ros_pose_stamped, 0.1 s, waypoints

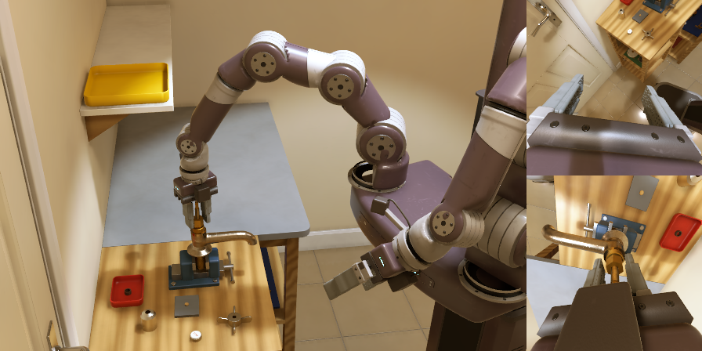R 410 -429 964, 0 0 -100, 99 12 0, 35. L 321 118 1150, 46 -49 -74, -89 -29 -36, 94. Base. Camera 809 804 1871, -36 -77 -52, -91 42 0
right_pose: {position: {x: 0.4100, y: -0.4290, z: 0.9643}, orientation: {x: -0.662, y: -0.749, z: 0.002, w: 0.002}}
right_gripper: {position: 0.0354}
left_pose: {position: {x: 0.3208, y: 0.1177, z: 1.1504}, orientation: {x: 0.718, y: -0.596, z: 0.357, w: 0.043}}
left_gripper: {position: 0.0940}
base: {forward: 0.0000, left: 0.0000, turn_left: 0.000}

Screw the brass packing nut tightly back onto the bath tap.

right_pose: {position: {x: 0.4102, y: -0.4290, z: 0.9640}, orientation: {x: -0.660, y: -0.751, z: 0.001, w: 0.001}}
left_pose: {position: {x: 0.3207, y: 0.1179, z: 1.1503}, orientation: {x: 0.718, y: -0.596, z: 0.357, w: 0.043}}
base: {forward: -0.0002, left: -0.0001, turn_left: 0.000}
